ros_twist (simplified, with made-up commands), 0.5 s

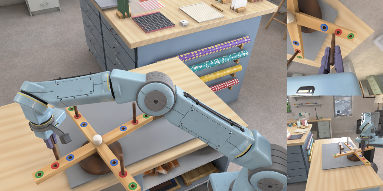R 709 -145 199, 0 0 -100, 45 89 1, 11. Base. Camera 458 428 882, -6 -75 -66, -100 9 -1

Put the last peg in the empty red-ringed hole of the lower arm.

twist: {linear: {x: 0.016, y: 0.025, z: -0.009}, angular: {x: 0.00, y: 0.00, z: 0.00}}
gripper: {position: 0.000}
cmd_vel: {linear: {x: 0.000, y: 0.000}, angular: {z: 0.000}}
